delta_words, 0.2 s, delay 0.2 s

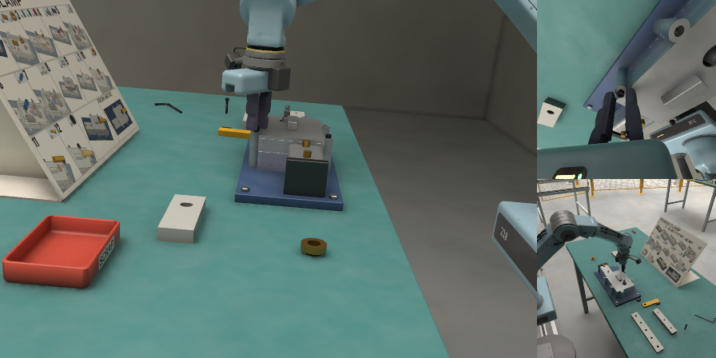R 5 227 992, 0 100 0, 65 0 76, 16. Base. Camera 317, 3 31 95, 100 -8 0

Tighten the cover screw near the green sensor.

R left 2 near 3 cw 23 close 16 B500500500
